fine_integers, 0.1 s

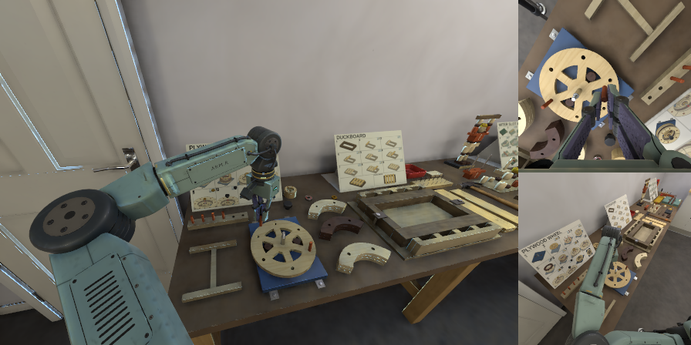R 651 -118 142, 1 0 -100, 76 65 1, 9. Base. Camera 245 -19 534, 85 -19 -49, -21 -98 0
65125,-11826,14186,13190,28465,109,862,0,0,0

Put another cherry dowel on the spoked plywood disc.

60557,-14494,14075,13214,28528,-8,612,-16,10,-1
